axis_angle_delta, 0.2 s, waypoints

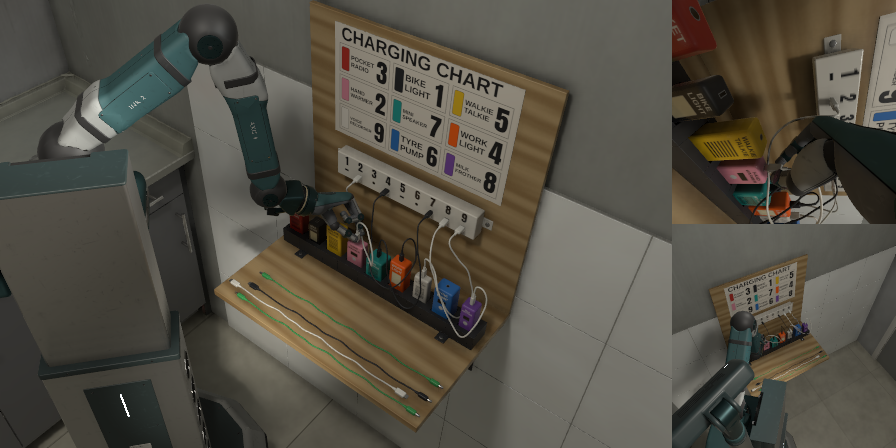R 53 -535 975, -40 -48 -78, 55 -81 21, 0, tips 13 36 124, 16 57 126, 7 45 62. Base. Camera -1005 -290 1989, 73 -14 -67, -19 -98 0

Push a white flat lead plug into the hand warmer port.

position: 0.0 0.2 0.2; rotation: 0.71 -0.12 0.69 0.1; gripper: 0.0; thumb: 0.4 1.5 -0.5; index: 0.3 -1.7 -0.6; middle: 0.0 0.0 0.0
base: 0.0 0.0 0.0
